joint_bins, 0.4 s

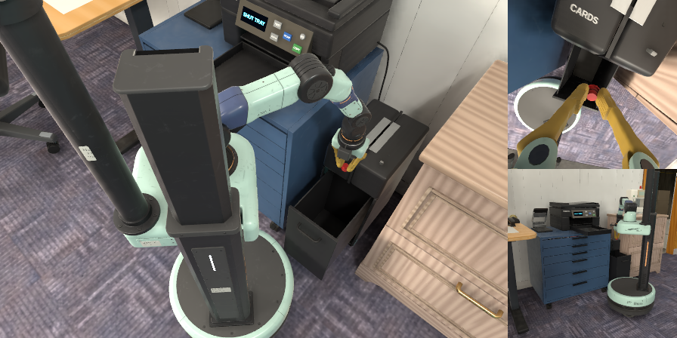R joints 72 69 76 5 28 -40, 189 -358 567, 7 -10 -99, -59 -81 4, 15. Torso joints 528. Camera -398 -83 1388, 58 -1 -81, -5 -100 -2

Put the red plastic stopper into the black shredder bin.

128 183 78 129 123 131 0 128
